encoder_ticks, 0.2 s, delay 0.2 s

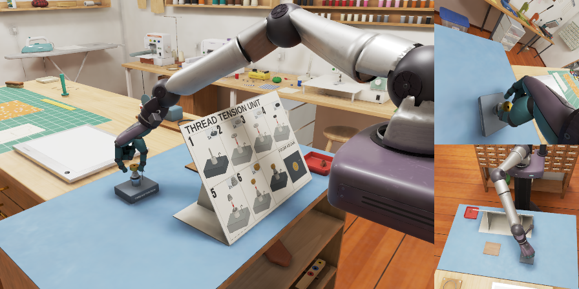R joints 18 79 47 61 -36 27 -32, 720 129 91, -1 -2 -100, 69 72 -3, 16, tips 15 25 125, 15 69 125, 6 43 74, -10 40 66, -21 39 59. Torso joints 855. Base. Camera -51 661 546, 60 -70 -39, -76 -65 -1
2256,2950,2587,2744,1637,2358,1686,16,15,25,125,15,69,125,6,43,74,-10,40,66,-21,39,59,855,0,0,2048

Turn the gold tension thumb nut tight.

2288,3045,2740,2623,1644,2550,1389,13,15,25,125,15,61,126,6,43,74,-10,40,66,-21,39,59,855,0,0,2048
